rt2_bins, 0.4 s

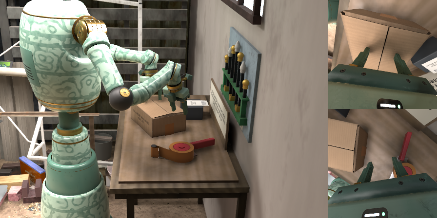R 378 -389 988, 30 9 -95, 32 -95 1, 55. L 423 -90 934, -3 -21 -98, 99 -14 0, 70. Base. Camera -629 -1765 1693, 51 77 -38, 84 -55 2

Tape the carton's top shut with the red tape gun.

0 127 74 77 133 118 60 128 128 128 128 128 128 128 93 128 128 128
